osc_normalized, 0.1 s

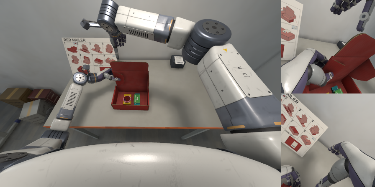R 637 131 1094, 4 0 -100, 100 8 4, 96, tips 15 -13 123, 21 106 124, 4 106 125, -13 106 122, -28 105 102. L 559 142 946, -13 -90 -43, -99 14 -1, 3, tips 14 -35 123, 22 -53 125, 3 -53 124, -12 -57 121, -28 -51 109. Base. Head 0 56. Camera 121 0 1406, 56 0 -83, 0 -100 0

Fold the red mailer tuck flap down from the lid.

[-0.067, 0.003, -0.029, -0.001, -0.010, 0.001, -1.00, 0.000, 0.000, 0.000, 0.000, 0.000, 0.000, 0.000, 0.000, 0.000, 0.000, 0.000, 0.000, 0.000, 0.000, 0.000, 0.000, 0.000, 0.000, 0.000, 0.000, 0.000, 1.00, 0.000, 0.000, 0.000, 0.000, 0.000, 0.000, 0.000, 0.000, 0.000, 0.000, 0.000, 0.000, 0.000, 0.000, 0.000, 0.000, 0.000, 0.000, 0.000, 0.000]
